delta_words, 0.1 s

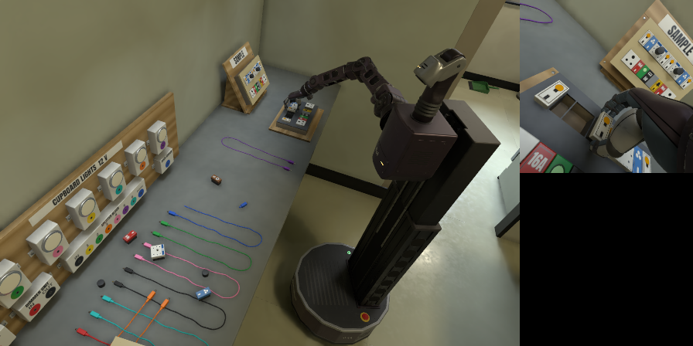R 268 958 1489, 0 100 -1, -94 0 35, 43, tips 12 12 104, 21 67 105, 5 67 105, -9 36 47, -18 35 43. Base. Camera 1026, 7 70 71, 99 -10 0

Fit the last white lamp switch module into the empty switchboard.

R left 1 up 11 tipaway 0 open 7t500497500i500504500m500503500r500499500l500500500 B500500500
